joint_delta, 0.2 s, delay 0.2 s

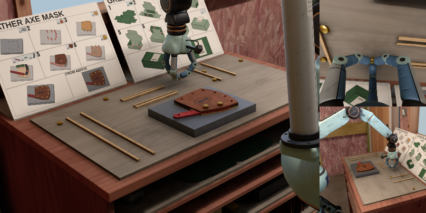R joints 6 48 78 1 45 -72, 576 -61 31, 1 0 -100, 42 91 0, 9, tips 0 -14 132, 10 6 132, -10 6 132. Torso joints 260. Base. Camera -636 973 630, 72 -57 -40, -63 -77 -4

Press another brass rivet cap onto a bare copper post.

R494374734501394503491t500502499i498497498m503498498 B500500500
